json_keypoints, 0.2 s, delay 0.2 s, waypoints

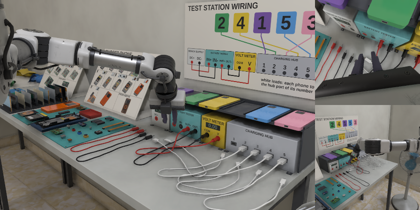R 854 -38 80, 50 16 -85, 31 -95 0, 22. Camera -11 -479 407, 84 47 -27, 49 -87 -1
{"arm": {"points": [794.0, -57.3, 182.6, 847.2, -18.2, 80.2, 860.3, -58.4, 80.4]}}

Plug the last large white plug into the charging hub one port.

{"arm": {"points": [788.5, -59.7, 181.8, 827.0, -6.8, 79.0, 851.3, -41.4, 78.9]}}
